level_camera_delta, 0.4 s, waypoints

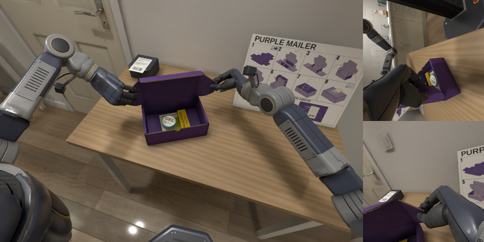R 119 431 508, -76 56 31, 29 -14 95, 0, tips 16 37 125, 22 50 126, 4 51 125, -13 46 121, -28 49 109. L -181 446 444, 48 75 46, -56 -14 82, 0, tips 14 -39 124, 19 -52 126, 3 -50 126, -13 -49 121, -28 -49 109. Base. Head 12 52. Camera 1384, 0 79 61, 100 0 0

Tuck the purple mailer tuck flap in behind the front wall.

R493501485499534506500t502515495i499491497m500498499r501499499l500500500 L514502489500474495501t500482493i500514494m501504498r501502499l500500500 B500500500
